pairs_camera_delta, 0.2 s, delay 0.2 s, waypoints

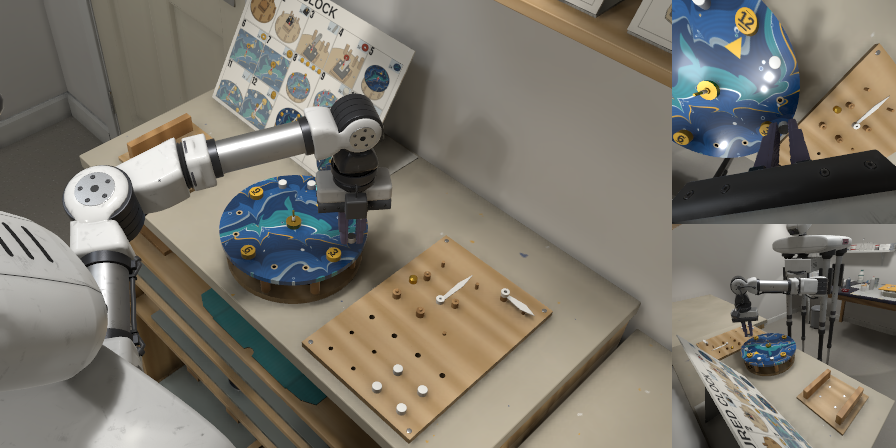R 25 17 1281, -1 71 70, 100 -6 8, 13. Base. Camera 1020, 2 -70 -72

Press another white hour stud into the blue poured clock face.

position x=-1 y=-17 z=+26 rotation rx=+0.7 ry=-0.5 rz=-0.2 grip=-7 | base forward=+0 left=+0 turn_left=+0.0
